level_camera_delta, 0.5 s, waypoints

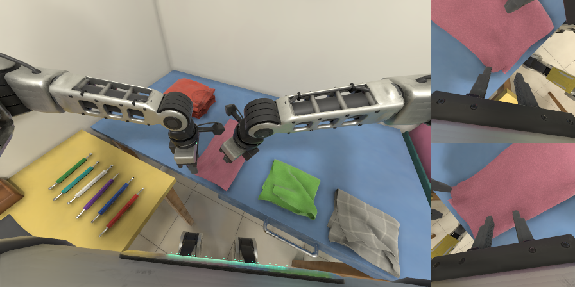R 53 388 256, -17 96 23, 77 -2 64, 36. L -66 396 232, 6 100 2, 1 2 -100, 43. Base. Head 5 52. Camera 1231, 0 79 62, 100 0 0

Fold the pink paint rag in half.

R473527423499454495500 L510520493504555504500 B500500500
